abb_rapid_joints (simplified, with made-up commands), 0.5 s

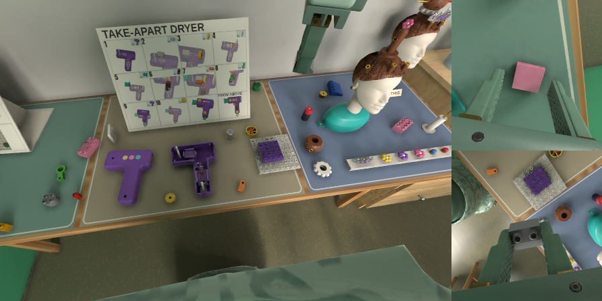R joints 124 43 -91 110 155 -123 45, 437 -181 351, 0 0 -100, 91 -41 0, 31. L joints 86 82 -108 71 119 -70 -112, 382 635 25, 0 0 -100, -88 47 0, 50. Torso joints 284. Base. Head -9 57. Camera 157 -10 545, 53 -8 -84, -15 -99 0
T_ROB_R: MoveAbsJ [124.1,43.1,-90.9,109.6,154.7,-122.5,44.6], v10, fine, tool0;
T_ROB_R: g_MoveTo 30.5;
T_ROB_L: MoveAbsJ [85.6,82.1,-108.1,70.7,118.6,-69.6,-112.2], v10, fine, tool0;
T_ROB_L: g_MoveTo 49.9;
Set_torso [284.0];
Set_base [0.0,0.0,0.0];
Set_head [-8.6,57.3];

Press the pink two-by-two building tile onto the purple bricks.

T_ROB_R: g_MoveTo 0.0;
T_ROB_L: MoveAbsJ [84.2,81.2,-108.4,69.6,118.8,-67.7,-113.3], v20, fine, tool0;
T_ROB_L: g_MoveTo 9.9;
Set_base [-0.1,0.1,0.0];
